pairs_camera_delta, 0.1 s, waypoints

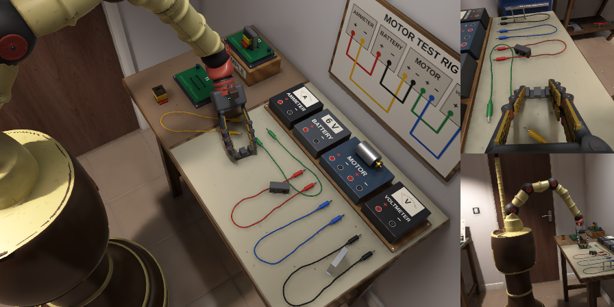R 36 -21 1192, 28 93 23, -92 33 -22, 54. Camera 1851, -1 -56 -83

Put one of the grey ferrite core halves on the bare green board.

position x=-1 y=-11 z=-12 rotation rx=-0.2 ry=-0.1 rz=-0.7 grip=-11
